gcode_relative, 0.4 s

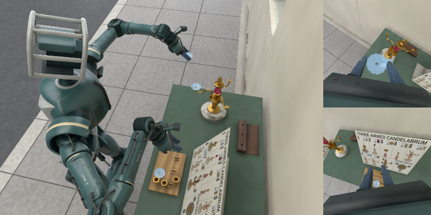R 441 -219 373, 59 9 -80, 14 -99 -2, 25. L 561 357 366, 64 6 -77, 8 -100 -1, 57. Base. Camera 348 -776 1254, 4 65 -76, 100 -8 -2

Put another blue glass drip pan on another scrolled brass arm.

T2 G91 G1 X0.0 Y0.0 Z0.0 A0.0 B0.0 C0.0 S47.8
M100 (base) 41.0 37.6 -13.2
